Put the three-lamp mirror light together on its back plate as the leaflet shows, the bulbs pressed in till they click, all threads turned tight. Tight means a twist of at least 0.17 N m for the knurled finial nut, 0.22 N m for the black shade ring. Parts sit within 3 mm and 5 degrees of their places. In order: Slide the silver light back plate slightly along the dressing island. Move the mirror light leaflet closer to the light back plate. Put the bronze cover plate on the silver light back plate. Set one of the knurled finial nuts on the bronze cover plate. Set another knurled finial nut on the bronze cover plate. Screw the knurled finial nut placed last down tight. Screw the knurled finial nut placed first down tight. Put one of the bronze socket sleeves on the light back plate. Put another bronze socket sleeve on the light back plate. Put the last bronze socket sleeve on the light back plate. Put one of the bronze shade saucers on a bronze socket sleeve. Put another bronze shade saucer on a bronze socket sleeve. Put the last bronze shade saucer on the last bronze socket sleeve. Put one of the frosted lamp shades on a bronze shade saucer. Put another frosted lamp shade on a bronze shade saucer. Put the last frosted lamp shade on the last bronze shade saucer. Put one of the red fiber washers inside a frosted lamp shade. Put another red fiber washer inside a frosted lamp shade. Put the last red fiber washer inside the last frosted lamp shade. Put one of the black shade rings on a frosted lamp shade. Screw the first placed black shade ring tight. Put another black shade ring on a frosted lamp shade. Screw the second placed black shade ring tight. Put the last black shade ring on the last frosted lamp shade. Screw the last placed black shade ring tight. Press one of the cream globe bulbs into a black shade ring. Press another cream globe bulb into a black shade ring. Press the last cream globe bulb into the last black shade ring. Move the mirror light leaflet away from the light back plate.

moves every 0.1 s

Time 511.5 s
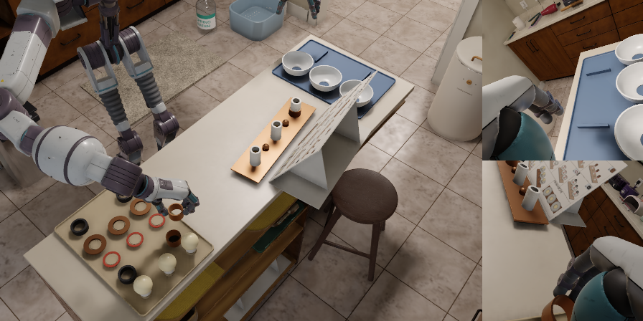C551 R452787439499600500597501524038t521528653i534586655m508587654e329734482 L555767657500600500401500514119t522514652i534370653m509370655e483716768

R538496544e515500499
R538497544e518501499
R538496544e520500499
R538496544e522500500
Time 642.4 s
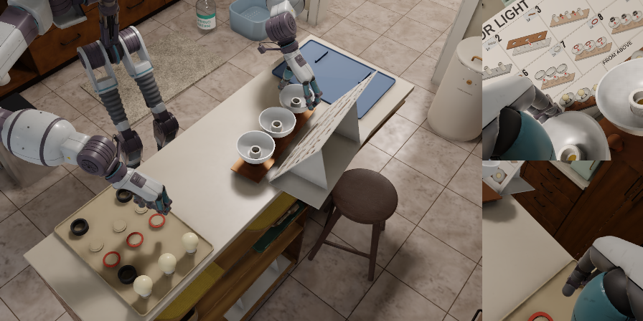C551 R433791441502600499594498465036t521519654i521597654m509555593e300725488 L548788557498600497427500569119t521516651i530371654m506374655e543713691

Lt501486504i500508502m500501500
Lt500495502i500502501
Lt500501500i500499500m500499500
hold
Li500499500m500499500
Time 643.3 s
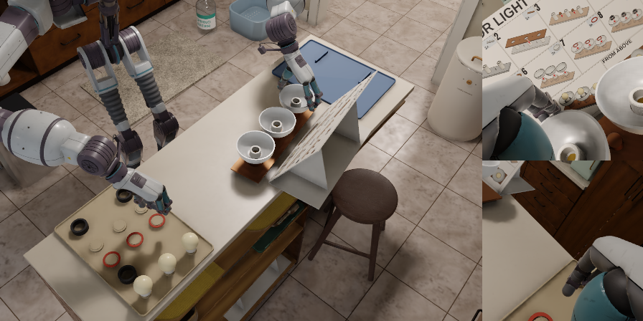C551 R433791441502600499594498465036t521519654i521597654m509555593e300726488 L548788557497600498427499568119t521520650i530366652m506370654e543713691

Lt500503497i500493496
Lt500499499i500499498
Lt501497501
hold
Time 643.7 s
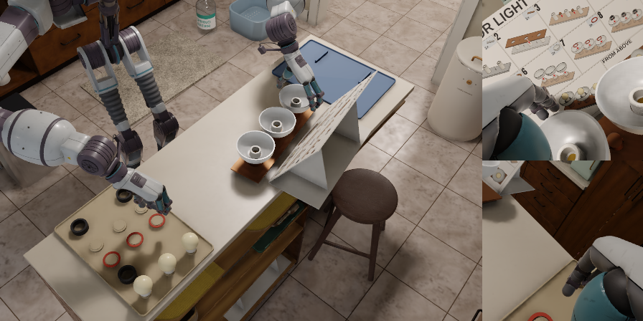C551 R433791441502600499594498465036t521519654i521597654m509555593e300725488 L548788557497600498427499569119t521523647i530362649m506362650e543713691

hold
hold
hold
R500510500 L500489501
R500520501 L500477505e499490506
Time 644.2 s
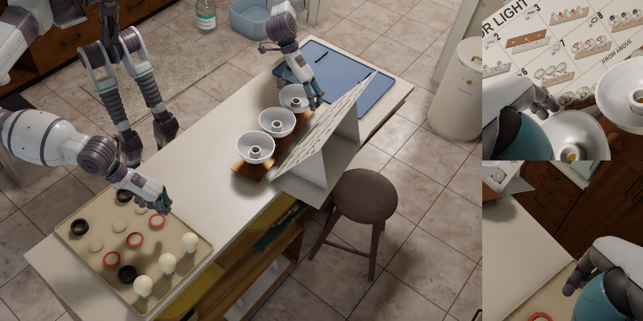C551 R433792441502600499594498465036t521519654i521597654m509555593e300726488 L548787558497600498427499569119t522522648i530362649m506362650e543713691

R500526501 L501470518500498500500
R500524501 L501472534501495500500
R501517500e503503500 L502477545501492500500
R500517502 L503487552501490500500
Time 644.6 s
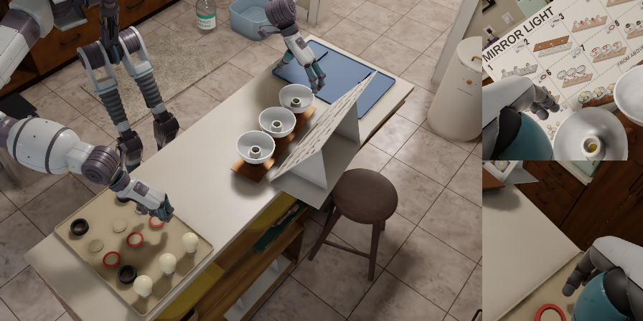C551 R433801441502600500594498465036t521519654i521597654m509555593e301730488 L549777566498600498424500565119t522522648i530362649m506362650e539710703

R500516501 L504493554501490500500
R500515500 L503495554501490500500
R500509500 L502495553501490500500
R500503500 L503495554501490500500
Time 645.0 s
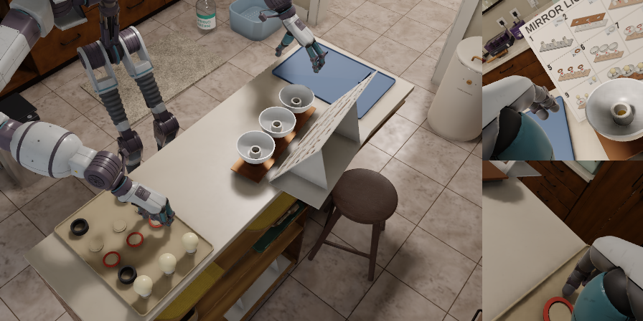C551 R433808441502600500594498465036t521519654i521597654m509555593e302732488 L550773591499600498415500552119t522522648i530362649m506362650e530711722

L503495555501491500500
L503496555501491500500
L503496554501490500500e467506542
R500501500 L503495553501490500500e465509538
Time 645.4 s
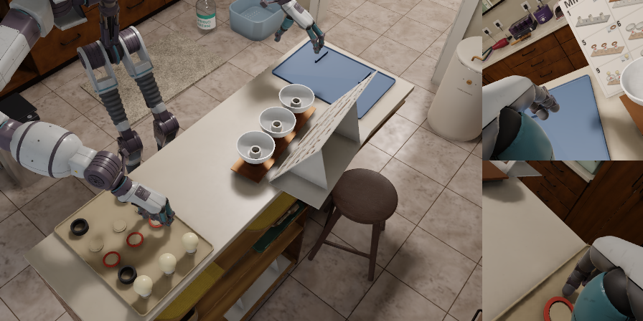C551 R433808441502600500594498465036t521519653i521597654m509555593e302732488 L552771611499600498409500542119t522522648i530362649m506362650e517713741

L503495553501491500500
L503495554502491500500
Rt500500499 L503495554502491500500
L503495552501491500500e459506531
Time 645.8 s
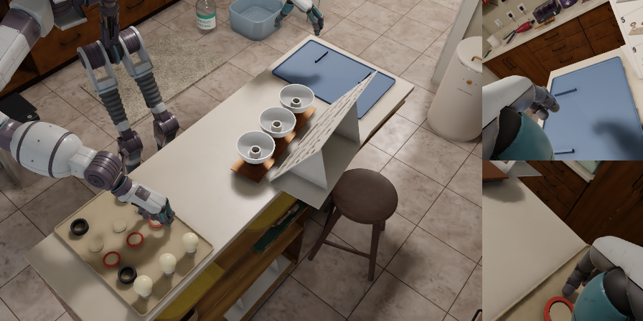C551 R433808441502600500594498465036t521519653i521597654m509555593e302732488 L553769636500600499404500528119t522522648i530362649m506362650e501716757

L503496550501491500500e459507529
L502496545501491500500e464507523
L502497535501494500500
L502497523501496500500
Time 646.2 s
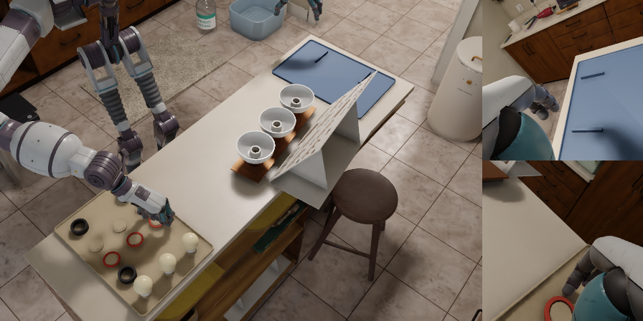C551 R433808442502600500594498465036t521519652i521597654m509555593e302732488 L554767653500600500401500517119t522522648i530362649m506362650e485719767

Rt500500501 L501499511
hold
L500501499500500500500
hold
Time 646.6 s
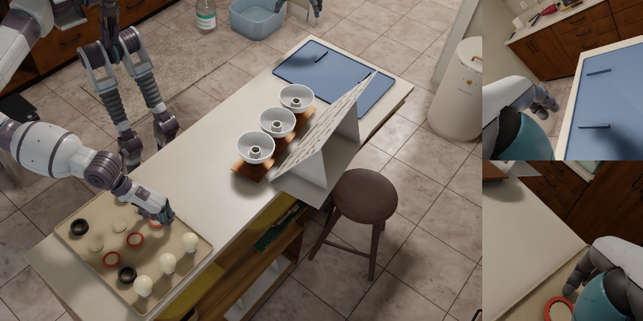C551 R433808441502600500594498465036t521519653i521597654m509555593e302732488 L555767657500600500401500515119t522522648i530362649m506362650e483718768

L500500500
hold
hold
R500502500
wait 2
Rt500503500i500497500
Rt500505500i500496500
Ri500496500
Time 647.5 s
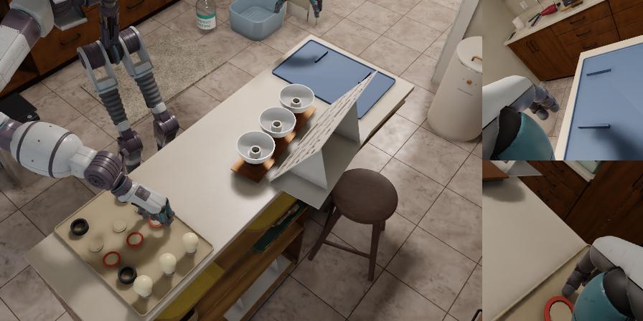C551 R433808442502600500594498465034t521520653i521595654m509555593e302732488 L555767657500600500401500515119t522522648i530362649m506362650e483718768

Rt500505500i500496501
R501502499t500505500i500496501
Rt500505500i500497500
Rt500502499i500497499
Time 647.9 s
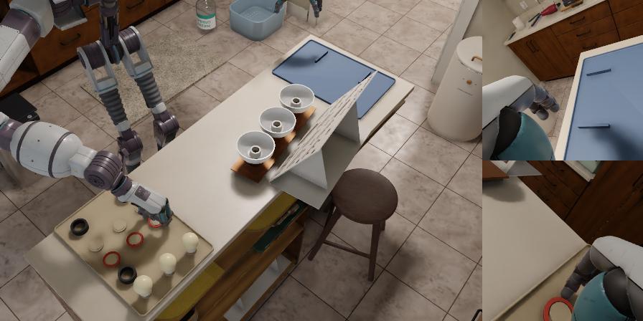C551 R433808442501600500594499465031t521521654i522591655m509555593e302732488 L555767657500600500401500515119t522522648i530362649m506362650e483718768

Rt500503499m500500499
Ri500498500m500500498
Rt500503500
hold
Rm500500499
hold
R500501500
R500499500
R500494500
